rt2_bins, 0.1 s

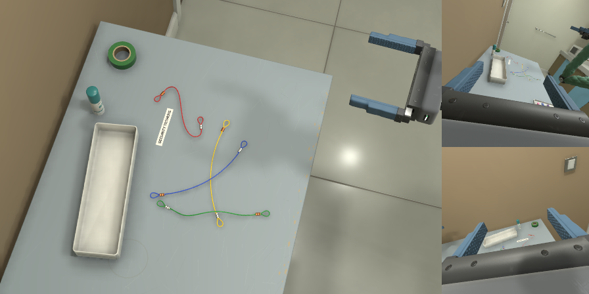R 502 -564 1264, 99 -8 -7, -8 -100 -2, 110. L 893 10 1097, -1 -100 -7, -99 0 14, 110. Camera 600 14 2251, 9 -37 -93, -97 -25 1

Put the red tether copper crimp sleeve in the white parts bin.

0 128 128 128 128 128 128 0 128 127 129 128 128 128 0
